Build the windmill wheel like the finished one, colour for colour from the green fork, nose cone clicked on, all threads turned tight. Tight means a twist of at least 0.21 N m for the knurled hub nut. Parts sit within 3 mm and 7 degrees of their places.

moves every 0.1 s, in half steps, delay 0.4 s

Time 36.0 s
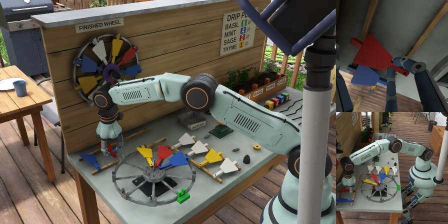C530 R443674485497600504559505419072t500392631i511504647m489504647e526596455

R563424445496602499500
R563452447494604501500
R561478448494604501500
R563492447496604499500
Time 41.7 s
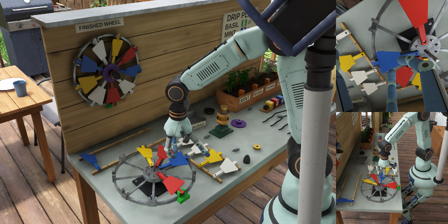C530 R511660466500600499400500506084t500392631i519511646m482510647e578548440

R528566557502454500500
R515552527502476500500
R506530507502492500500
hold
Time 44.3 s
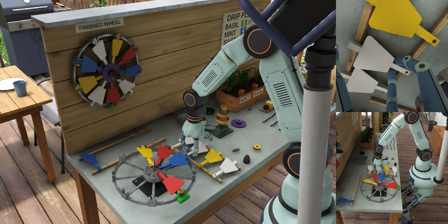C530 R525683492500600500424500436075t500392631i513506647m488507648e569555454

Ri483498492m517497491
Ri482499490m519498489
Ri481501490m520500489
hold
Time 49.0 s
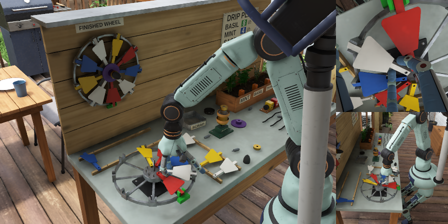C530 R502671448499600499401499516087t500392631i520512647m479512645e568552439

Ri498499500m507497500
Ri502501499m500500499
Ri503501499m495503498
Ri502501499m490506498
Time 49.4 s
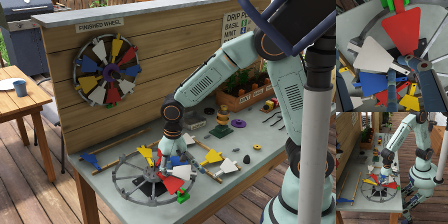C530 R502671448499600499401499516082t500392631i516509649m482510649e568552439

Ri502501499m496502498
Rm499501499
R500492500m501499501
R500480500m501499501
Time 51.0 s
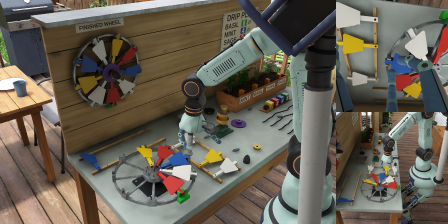C530 R526662467499600499408499460084t500392631i518510647m482510647e586546438

R505512503
hold
hold
hold
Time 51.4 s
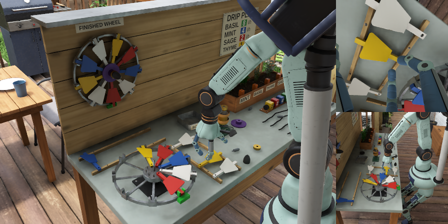C530 R537675477500600499423499436084t500392631i518510647m482510647e582547442

R500502500
R498506500
R498514500
R500522500
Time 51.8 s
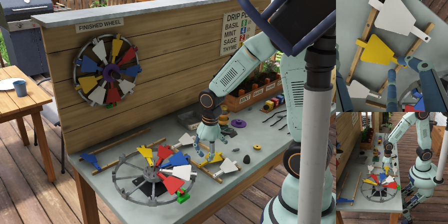C530 R538676478500600500424500435084t500392631i518510647m482510647e582548442

R500526500
R500524500
R500516500
R500508500
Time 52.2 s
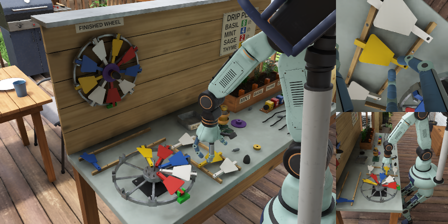C530 R538680478500600500424500435084t500392631i518510647m482510647e580548444

hold
hold
hold
Ri490495500m510495500
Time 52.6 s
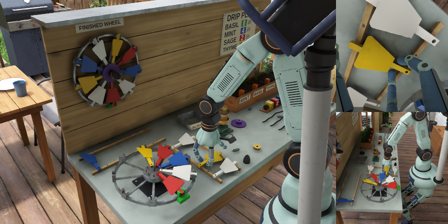C530 R538683478500600500424500435084t500392631i518510647m482510647e577550446

hold
hold
Ri494496499m506497499
Ri491496497m509496496
Ri488495495m512496494
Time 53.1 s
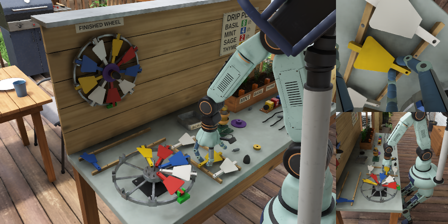C530 R538683478500600500424500435076t500392631i513508648m487507648e577550446

Ri485496493m514496492
Ri483497492m517497491
Ri481498490m519499490
hold
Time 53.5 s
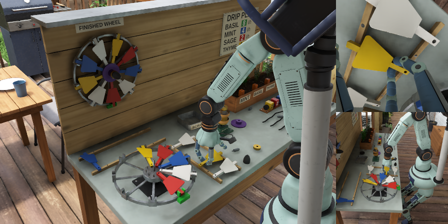C530 R538683478500600500424500435072t500392631i512504648m488504648e577550446

hold
R500494500
R498484499500502500500
R493460496500508500500
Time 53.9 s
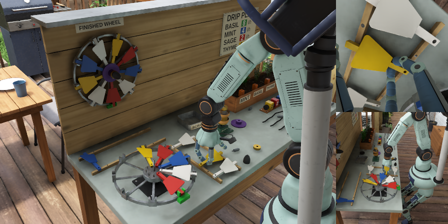C530 R538683478500600500424500435071t500392631i511503647m489504647e577550446

R487434491500518500500
R471412482500542500500
R454402472500566500500
R439398463500584500500
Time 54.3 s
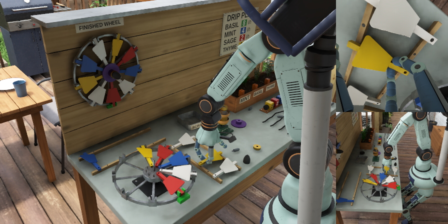C530 R537679477500600500422500437072t500392631i511503647m489504647e580548444

R432404459500594500500
R429426456500596500500
R429448456498598500500
R429472456498600500500
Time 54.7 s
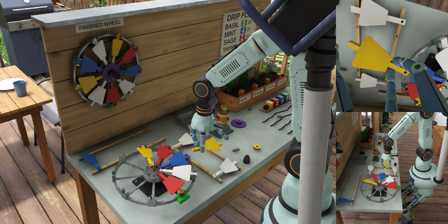C530 R526655470500600501401500486072t500392631i511503647m489504647e589545436

R427490456498600500500
R429500456500598500500
R429502456500598502500
R429502456500598502500
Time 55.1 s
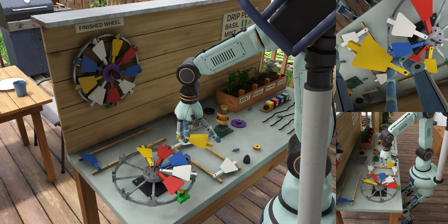C530 R511645461500600500418500557072t500392631i511503647m489504647e587545436

R432502457499598502500
R432506457499598502500
R432514457500598502500
R434536459500592500500
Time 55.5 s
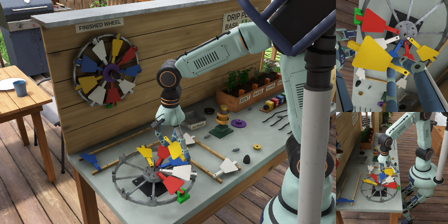C530 R497645452500600501468499595072t500392631i511503647m489504647e576549438

R444556464498580500500
R461566477500556502500
R480564486500532502500
R492546494500514502500
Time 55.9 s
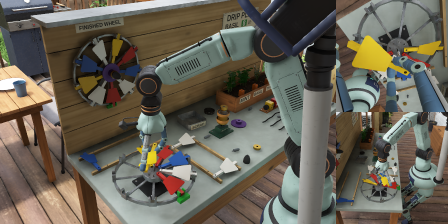C530 R483649443501600500539499592072t500392631i511503647m489504647e562554437

R498524499
hold
hold
hold
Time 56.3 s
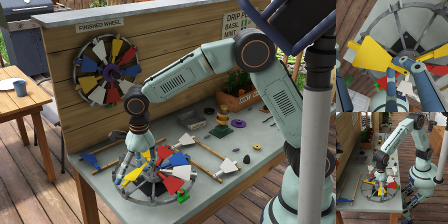C530 R477663439500600500564499577072t500392631i511504647m489504647e554559436

hold
R500502500
R500504500500502502500
R500508500500504502500
R502510500500504502500
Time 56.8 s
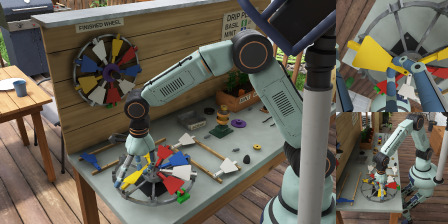C530 R477663439500600500563500577072t500392631i511503647m489504647e553559436

R502516500
R500520500
R500522500
R500522500
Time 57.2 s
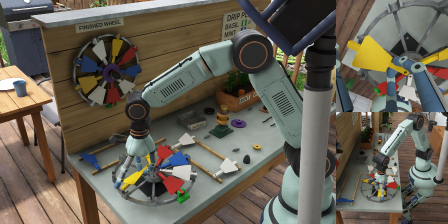C530 R477665439499600501565500576072t500392631i511503647m489504647e553560436

R500518500
R500514500
R500508500
R500504500
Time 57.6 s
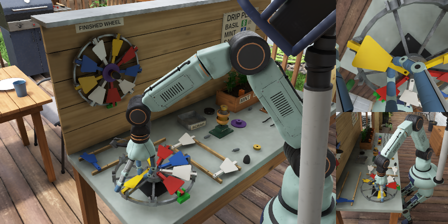C530 R477670439499600501565500576072t500392631i511504647m489504647e551561436

hold
hold
hold
Ri510506500m490506500
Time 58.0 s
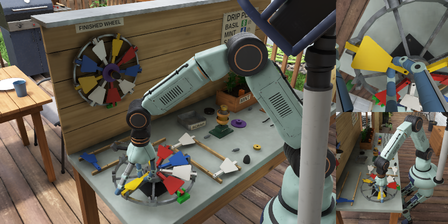C530 R477671439499600501565500576072t500392631i511503647m489504647e550561437

Ri511506499m489506499
Ri511506498m489506498
Ri507504500m494504500
Ri500502501m500501501
Ri497500501m503500501
hold
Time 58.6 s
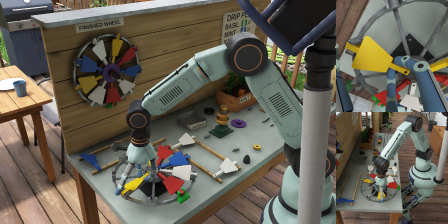C530 R477671439499600501565500576082t500392631i518508646m482508646e550561437

Ri498500500
Ri499500500
hold
hold
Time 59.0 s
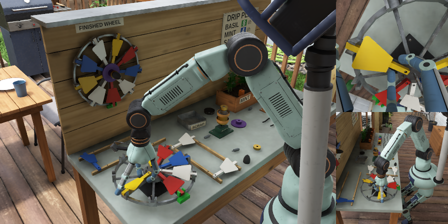C530 R477671439499600501565500576086t500392631i520510647m480510646e550561437

R500492500
R502480501502498500500
R509456502502490500500
R518434506500478500500
R540430513500454498500
R563442520501428496500
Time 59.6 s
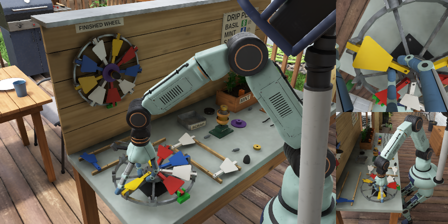C530 R477669439499600501565500576084t500392631i519510647m481510646e551561436

R578466524503410495500
R585486526502402493500
R587496528501398494500
R587500528500396492500
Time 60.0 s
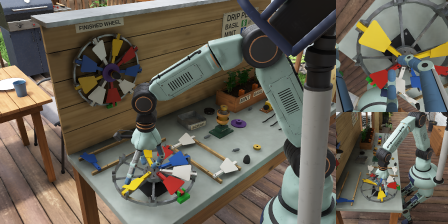C530 R485656442499600502536499593084t500392631i519510647m481510646e563554437

R589500527500396492500
R587500528500398492500
R589500527500396490500
R589504527498396490500
